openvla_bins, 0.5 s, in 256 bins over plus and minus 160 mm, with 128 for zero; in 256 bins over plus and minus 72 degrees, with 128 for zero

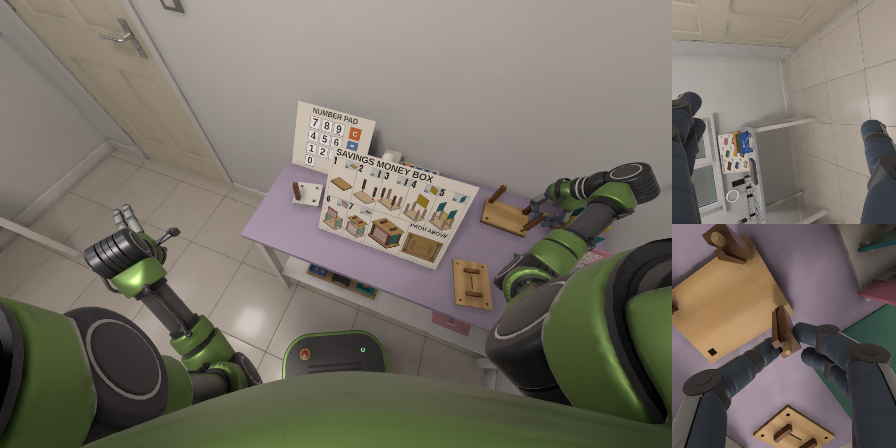R 648 -23 800, 8 51 86, 63 64 -44, 12, tips 0 -11 145, 12 15 147, -12 21 146. L -515 22 681, -58 -38 72, 28 74 62, 126, tips 0 75 145, 12 -74 147, -12 -74 147. Base. Head -4 61. Camera 806, 0 -49 -87

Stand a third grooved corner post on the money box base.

128 132 135 128 128 128 0 128 128 128 128 128 128 128 128 128 128 128 128 128 128 128 255 128 128 128 128 128 128 128 128 128 128 128 128 128 128
